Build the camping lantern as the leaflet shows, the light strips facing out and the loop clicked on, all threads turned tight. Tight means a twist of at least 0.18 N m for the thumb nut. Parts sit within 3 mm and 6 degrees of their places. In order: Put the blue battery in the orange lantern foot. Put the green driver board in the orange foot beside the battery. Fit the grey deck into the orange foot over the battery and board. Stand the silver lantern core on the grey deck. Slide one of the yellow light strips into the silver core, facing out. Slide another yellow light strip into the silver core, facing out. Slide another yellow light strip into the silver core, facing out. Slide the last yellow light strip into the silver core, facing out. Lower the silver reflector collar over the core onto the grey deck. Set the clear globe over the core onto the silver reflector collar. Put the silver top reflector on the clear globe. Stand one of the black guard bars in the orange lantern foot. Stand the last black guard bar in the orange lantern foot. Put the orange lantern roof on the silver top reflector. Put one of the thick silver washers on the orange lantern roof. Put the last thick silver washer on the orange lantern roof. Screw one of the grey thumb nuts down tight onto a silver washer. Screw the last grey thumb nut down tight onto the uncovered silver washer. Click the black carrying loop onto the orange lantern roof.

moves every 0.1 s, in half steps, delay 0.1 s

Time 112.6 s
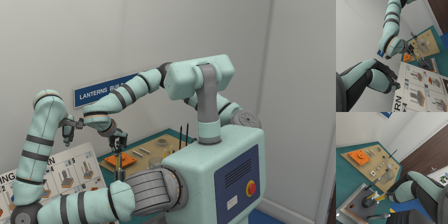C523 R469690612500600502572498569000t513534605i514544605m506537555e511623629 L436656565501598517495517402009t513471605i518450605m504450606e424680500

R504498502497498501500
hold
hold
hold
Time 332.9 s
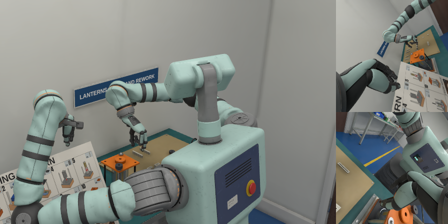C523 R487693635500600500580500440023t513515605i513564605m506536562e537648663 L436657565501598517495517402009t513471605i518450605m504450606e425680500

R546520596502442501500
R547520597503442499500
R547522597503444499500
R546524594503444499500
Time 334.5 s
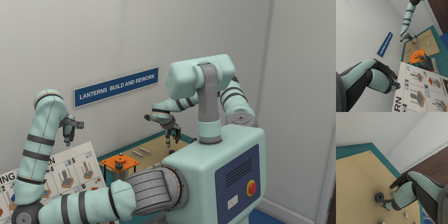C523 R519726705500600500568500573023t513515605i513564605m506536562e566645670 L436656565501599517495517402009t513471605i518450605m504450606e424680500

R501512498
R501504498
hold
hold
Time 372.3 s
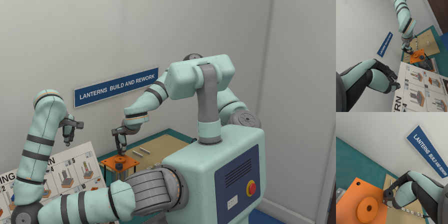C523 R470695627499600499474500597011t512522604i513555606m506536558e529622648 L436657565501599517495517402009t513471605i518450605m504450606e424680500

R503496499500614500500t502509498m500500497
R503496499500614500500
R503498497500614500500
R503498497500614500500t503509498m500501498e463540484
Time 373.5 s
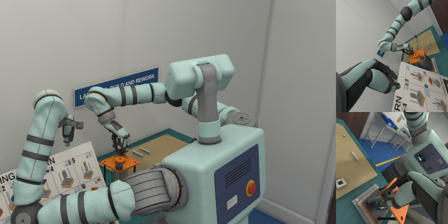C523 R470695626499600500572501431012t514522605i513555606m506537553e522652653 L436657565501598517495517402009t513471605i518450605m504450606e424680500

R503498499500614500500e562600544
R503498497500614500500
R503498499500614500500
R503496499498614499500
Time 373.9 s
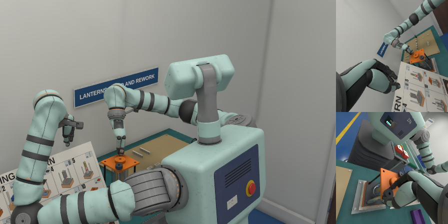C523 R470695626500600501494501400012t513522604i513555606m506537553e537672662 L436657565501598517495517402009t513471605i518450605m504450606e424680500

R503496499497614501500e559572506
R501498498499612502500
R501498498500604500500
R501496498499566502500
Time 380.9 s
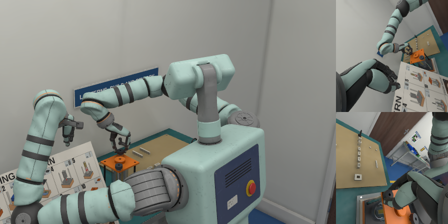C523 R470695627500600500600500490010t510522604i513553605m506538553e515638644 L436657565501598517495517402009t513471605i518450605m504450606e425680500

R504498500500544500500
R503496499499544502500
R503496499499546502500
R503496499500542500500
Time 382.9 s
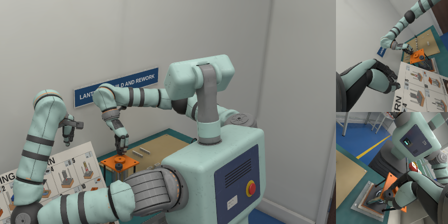C523 R470695627500600500552500414010t510523604i514554605m506538553e527659657 L436657565501598517495517402009t513471605i518450605m504450606e424680500

R502496501499516502500t512532485
R503496499499506502500
hold
hold
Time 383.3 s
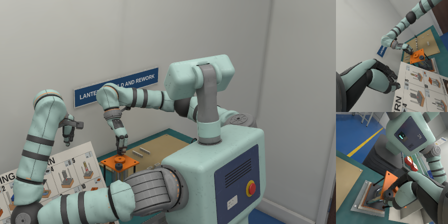C523 R470695627500600500544500410010t510523604i514554605m506538553e528660658 L436657565501599517495517402009t513471605i518450605m504450606e424680500

hold
R503496499500512500500
R503496499500522500500t513532485
R502496501500524500500
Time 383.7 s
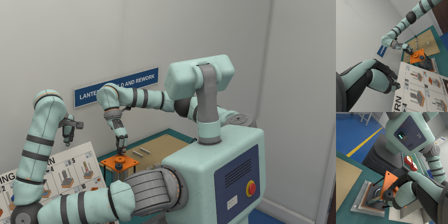C523 R470695626500600500539500408010t511523604i514554605m506538553e529662659 L436657565501598517495517402009t513471605i518450605m504450606e424680500

R502496501500522500500
R502496501500514500500
hold
hold
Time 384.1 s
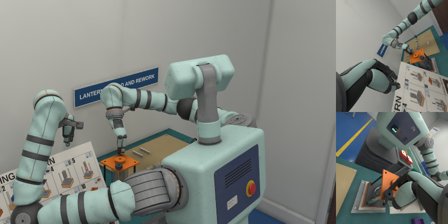C523 R470695627500600500527500404010t512523604i514554605m506538553e531664660 L436657565501598517495517402009t513471605i518450605m504450606e424680500

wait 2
Rt507517495i501484495
Rt500499500i500499500
Ri500501500
R503496499t501499500i501501500
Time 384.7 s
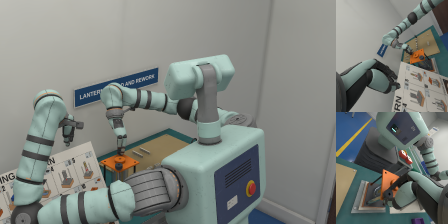C523 R470695627500600500527500404013t510521604i514556606m506538553e531664660 L436657565501599517495517402009t513471605i518450605m504450606e424680500

Rt501498500i500501500
Rt501498500i500502500
Rt501495500i499505499m500499503
Rt501497500i499505499m500499506
Rt501499500i499503499m500499506
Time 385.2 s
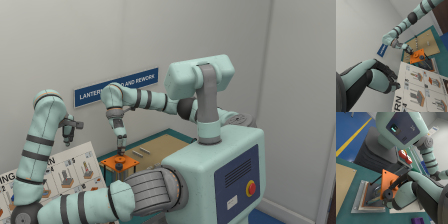C523 R470695627500600500527500404018t512518604i514559606m506537554e531664660 L436657565501599517495517402009t513471605i518450605m504450606e424680500

Rm499500505
Ri500499500m499500504
hold
hold
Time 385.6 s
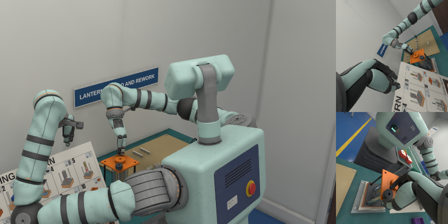C523 R470695627500600500527500404019t512518604i513561605m505536561e531664660 L436657565501599517495517402009t513471605i518450605m504450606e424680500

R503484499i499500500m500500501
R503470499
R503468499
R504472500
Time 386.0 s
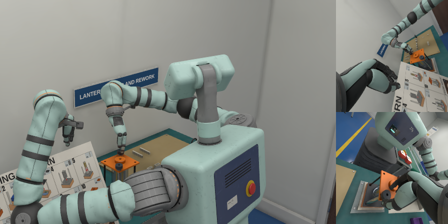C523 R470691627500600500527500404019t512518604i512561605m505536562e530662660 L436657565501599517495517402009t513471605i518450605m504450606e424680500

R504478500
R503486499
hold
R503496499
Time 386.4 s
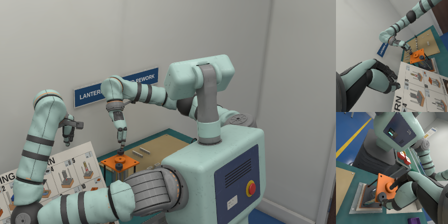C523 R470687627500600500527500404019t512518604i512561605m505536562e530660660 L436657565501599517495517402009t513471605i518450605m504450606e424680500

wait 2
Rt500499500i500502501m500500501
Rt500493501i501508501m500501508
Rt500483501i501517501m499513529
Rt501477500i504522500m498531540
Rt501479498i506519498m500549533
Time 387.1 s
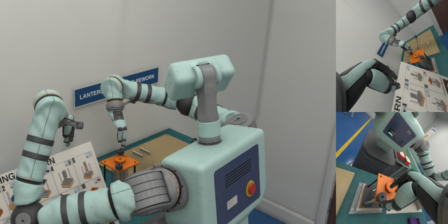C523 R470687627500600500527500404038t512507606i513574607m504540582e530660660 L436657565501599517495517402009t513471605i518450605m504450606e424680500

Rm501537515
Ri504505499m502524502
Rt500497499m501511499
hold
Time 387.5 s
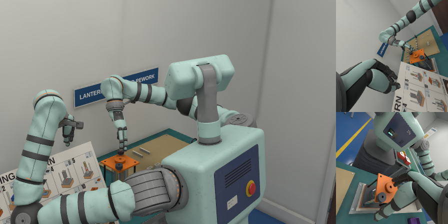C523 R470687627500600500527500404081t513491604i519589604m505583606e530660660 L436657565501599517495517402009t513471605i518450605m504450606e424680500

hold
hold
R514490513500498500500t500510501i500495501m500494500
R528484532500494500500t500516501i500489501m500489500
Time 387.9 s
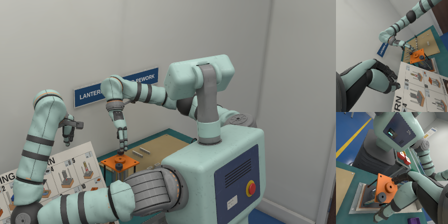C523 R471687628500600500527500404081t513491604i520588605m505588605e531659660 L436657565501598517495517402009t513471605i518450605m504450606e424680500

R545488552499488502500t500515501i500487501m500488500
R559496569500484500500t500513500i500489500m500488500
R567502577500484500500t500513500i500490500m500488500
R570504580500484500500t500512500i500490500m500488500
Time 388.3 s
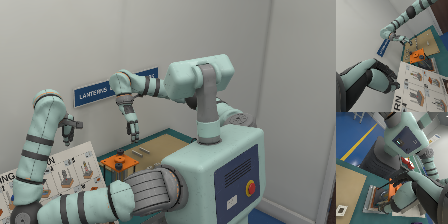C523 R482686642499600500537500407050t513510605i520572606m505572605e542654666 L436657565501598517495517402009t513471605i518450605m504450606e424680500

R569508582503484499500t500506500i500490500m500489500
R567510581503486499500t500503500i500496500m500495500
R568512580500486500500t500502500i500495500m500496500
R568514580500486500500t500506499i500496499m500497499
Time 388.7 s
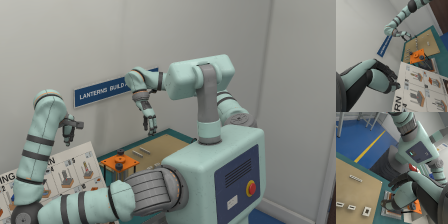C523 R497689660499600500547500412035t513516605i520564606m505563605e555648669 L436657565501598517495517402009t513471605i518450605m504450606e424680500

R570514580501486498500t500501500i500497500m500498500
R568516580503486499500t500507499i500495499m500496499
R568518580503486499500t500499500i500499500m501500500
R568520580501486498500m500501500
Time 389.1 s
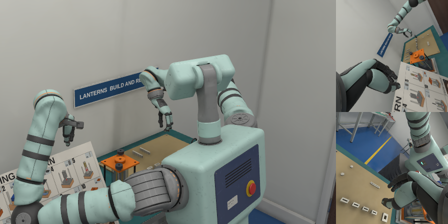C523 R512693678500600499556500417025t513521604i520559605m505559605e563643670 L436656565501599517495517402009t513471605i518450605m504450606e424680500

R565520581503484499500i500502500
R564522578503484499500
R564526578503486499500
R564528578502486501500
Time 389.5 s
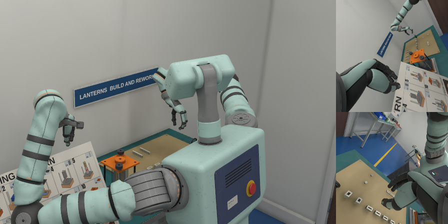C523 R526699696500600499565499424030t513518604i520561605m505561605e566641670 L436656565501599517495517402009t513471605i518450605m504450606e424680500

R565534576503484499500
R562538573503484499500
R553544564503488499500
R541548551503490499500
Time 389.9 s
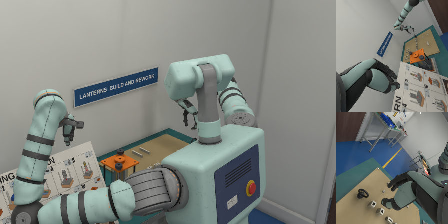C523 R539708712500600499572499431030t513518604i520561605m505561605e563647670 L436656565501599517495517402009t513471605i518450605m504450606e424680500

R525544528
R511534509
R504522502
R501512498
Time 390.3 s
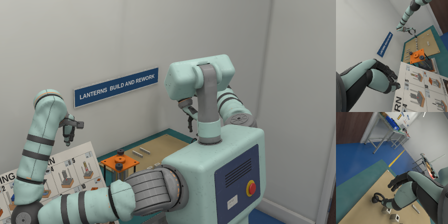C523 R543716716500600499574500432030t513518604i520561605m505561605e560653671 L436656565501599517495517402009t513471605i518450605m504450606e424680500

hold
hold
R502498496
hold
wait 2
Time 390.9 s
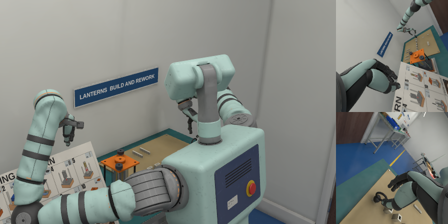C523 R542717716500600500574500433030t513518604i520561605m505561605e560654671 L436656565501599517495517402009t513471605i518450605m504450606e424680500

hold
hold
R501494492
hold
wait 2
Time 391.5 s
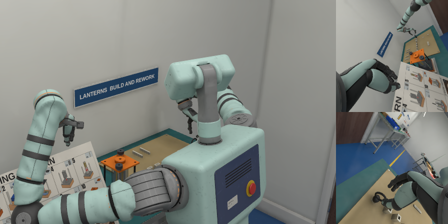C523 R542717716500600500574500433030t513518604i520561605m505561605e561653671 L436656565501599517495517402009t513471605i518450605m504450606e424680500

R501514494500498500500
R501534494
R500542496
R502542494500498500500
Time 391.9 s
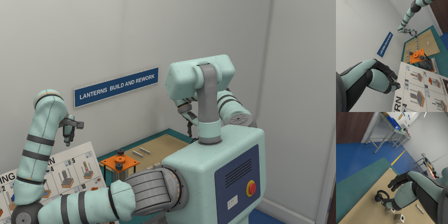C523 R542723715500600500574500433030t513518604i520561605m505561605e560657671 L436656565501599517495517402009t513471605i518450605m504450606e424680500

R502536494
R502530496
R502520496
R502510496
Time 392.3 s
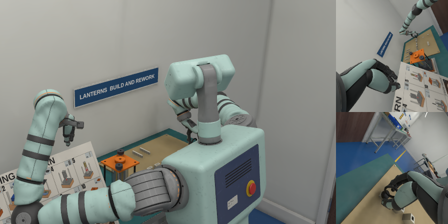C523 R542731715500600500575500434030t513518604i520561605m505561605e558663670 L436656565501599517495517402009t513471605i518450605m504450606e424680500

R500504496
hold
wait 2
Rt500504500i500496500m500496500
hold
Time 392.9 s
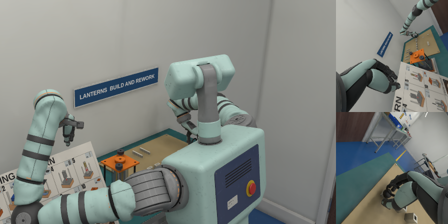C523 R542732715500600500575500434030t513518604i520561605m505561605e558663670 L436656565501599517495517402009t513471605i518450605m504450606e424680500

Rt500504500i500496500m500496500
Rt500503500i500496500m500496500
Rt500503500i500496500m500496500
Rt500503500i500496500m500496500
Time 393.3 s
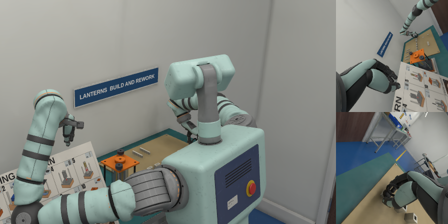C523 R542732715500600500575500434020t513523604i520555605m505556605e558663670 L436656565501599517495517402009t513471605i518450605m504450606e424680500

Rt500501500i500498500m500496500
Rt500498500i500501500m500496500
Rm500495500
Rt500501500i500499500m501500500
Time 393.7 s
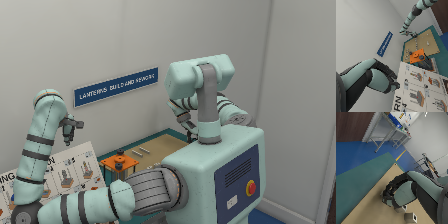C523 R542732715500600500575500434018t513522604i520555605m505551605e558663670 L436656565501599517495517402009t513471605i518450605m504450606e424680500

Rt500508498i499496499m500498498
Rt500510498i499495499m500497498
Rt501510498i499495499
Rt501510497i499494498m500496498
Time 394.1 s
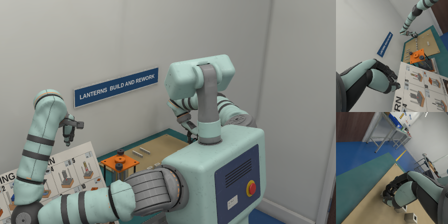C523 R542732715500600500575500434015t513524604i520554605m505551605e558663670 L436656565501599517495517402009t513471605i518450605m504450606e424680500

Rt501512497i499493498m500495498
Rm500494498
Rt501513497i499493498
R502490496t502513496i499492498
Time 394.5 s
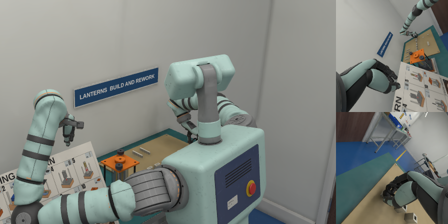C523 R542732715500600500575500434014t513525604i520553605m506550605e558663670 L436656565501599517495517402009t513471605i518450605m504450606e424680500

R502478496m499494497
R501464494t502514496
R497456488m499493497
R486446472t501514495i499491497
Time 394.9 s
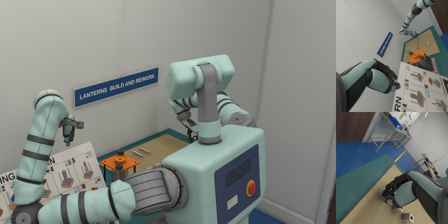C523 R542727715500600500575500434014t513525604i520553605m505550605e560658671 L436656565501599517495517402009t513471605i518450605m504450606e424680500

R471436452t501515495e529456499
R459434434t502516495i499490497m500493497
R452442425t502517494
R447450420
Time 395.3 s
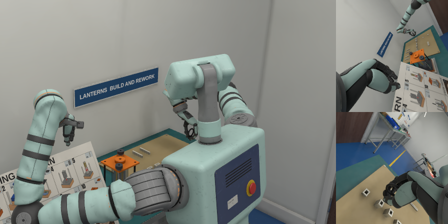C523 R534714704500600501575500434013t513526604i521553605m505550605e567648671 L437656565501599517495517402009t513471605i518450605m504450606e425680500

R444454417497502501500
R443456416
R443460414
R441464414498502499500
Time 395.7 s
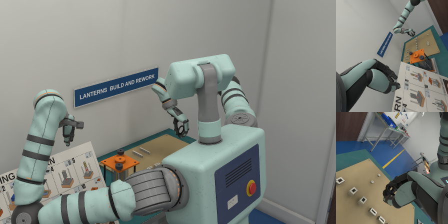C523 R522704686500600500575500434013t513526604i521553605m505550605e566644670 L436657565501599517495517402009t513471605i518450605m504450606e424680500

R440466411
R440468413
R441470414
R442472412
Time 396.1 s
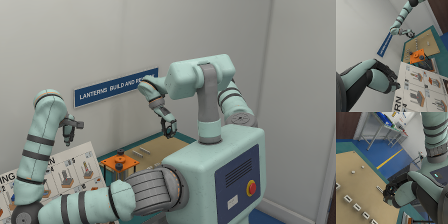C523 R509697668500600500574500433013t513526604i521553605m505550605e559644669 L436657565501599517495517402009t513471605i518450605m504450606e424680500

R440472411i497489496
R440474411
R440476411
R440478413499502502500e431524479
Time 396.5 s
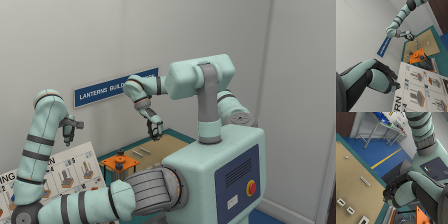C523 R496692649501600500574500433013t513526604i520553605m505550605e546646666 L436657565501599517495517402009t513471605i518450605m504450606e424680500

R440478413
R440482411
R440484411
R443488414
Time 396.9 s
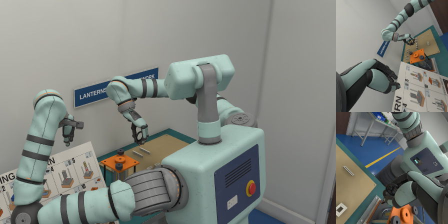C523 R484688632500600501574500433013t513526604i519553605m505550605e534649662 L436657565501599517495517402009t513471605i518450605m504450606e424680500

R447492420
R459500439
R475510461
R491514481
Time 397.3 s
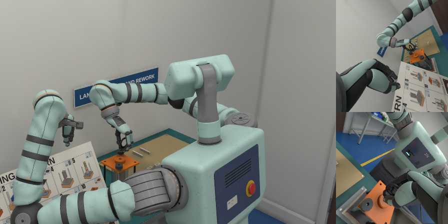C523 R471687614500600501574500433013t513526604i519553605m505550605e519651651 L436657565501599517495517402009t513471605i518450605m504450606e424680500

R498512495
R502506501
hold
hold
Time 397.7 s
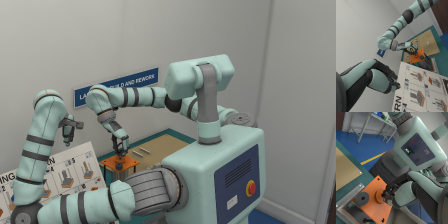C523 R470690613500600500574500433013t513526604i519553605m505550605e519653650 L436657565501598517495517402009t513471605i518450605m504450606e424680500

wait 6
R504498500
R506498502
hold
hold
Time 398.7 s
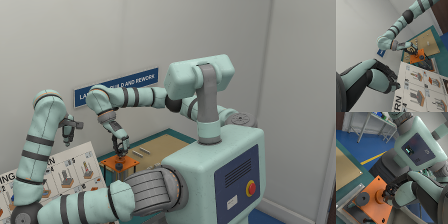C523 R470690613500600500574500432013t513526604i519553605m505550605e519653651 L436657565501598517495517402009t513471605i518450605m504450606e424680500

hold
R503498499502504496500
R503500499504506495500
R501500498507506494500
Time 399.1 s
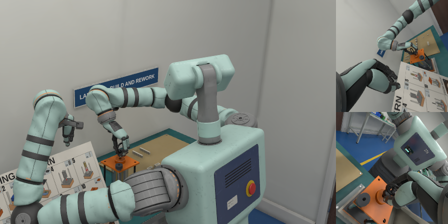C523 R470690613502600502572500431013t513526604i519553605m505550605e518653650 L436657565501598517495517402009t513471605i518450605m504450606e424680500

R501500498507504494500
R503500499503502497500
R503502499
hold
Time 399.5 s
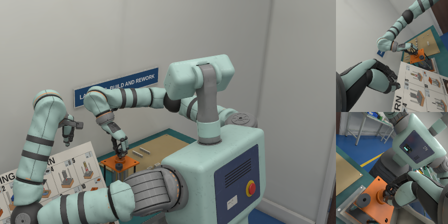C523 R470691613505600505571500429013t513526604i519553605m505550605e517653649 L436657565501598517495517402009t513471605i518450605m504450606e424680500

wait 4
R504498500
hold
hold
hold
R503496499497498501500m500494498
R503496499497496503500
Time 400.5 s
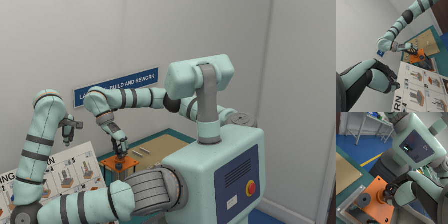C523 R470691613504600504571499430013t513526604i519553605m505550605e517653649 L436657565501598517495517402009t513471605i518450605m504450606e424680500

hold
R504498500497498501500
hold
R504498500500500500500
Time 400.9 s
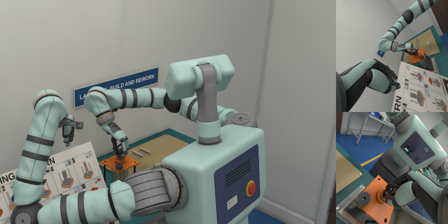C523 R470691613503600502572499431013t513526604i519553605m505550605e518653650 L436657565501598517495517402009t513471605i518450605m504450606e424680500

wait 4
R502496501497500501500
R502496501495500502500
R504496502
R504496502497500501500
